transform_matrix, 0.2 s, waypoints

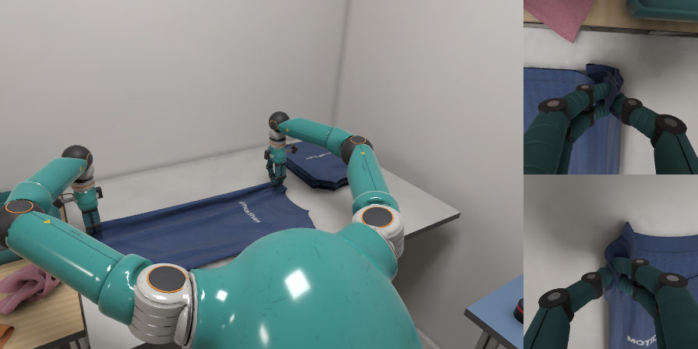R 675 -282 854, 7 0 -100, -100 -6 -7, 0, tips 0 -6 146, 12 10 146, -12 12 147. L 628 339 853, 5 0 -100, 100 7 5, 0, tips 0 8 145, 12 -7 146, -12 -6 146. Base. Camera -372 286 1531, 79 -39 -48, -43 -90 3
right matrix: 0.062 -0.995 0.072 0.675 -0.998 -0.062 0.002 -0.282 0.003 -0.072 -0.997 0.854; gripper: 0.000; thumb: 0.000 -0.006 0.146; index: 0.012 0.010 0.146; middle: -0.012 0.012 0.147
left matrix: -0.074 0.996 0.054 0.628 0.997 0.074 0.002 0.339 -0.002 0.054 -0.999 0.853; gripper: 0.000; thumb: 0.000 0.008 0.145; index: 0.012 -0.007 0.146; middle: -0.012 -0.006 0.146
base: 0.000 0.000 0.000

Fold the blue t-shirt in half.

right matrix: 0.063 -0.996 0.069 0.657 -0.998 -0.063 0.003 -0.284 0.001 -0.069 -0.998 0.873; thumb: 0.000 0.026 0.124; index: 0.012 -0.014 0.134; middle: -0.012 -0.014 0.134
left matrix: -0.074 0.996 0.049 0.610 0.997 0.074 0.001 0.338 -0.003 0.049 -0.999 0.872; thumb: 0.000 -0.022 0.125; index: 0.012 0.017 0.133; middle: -0.012 0.018 0.133
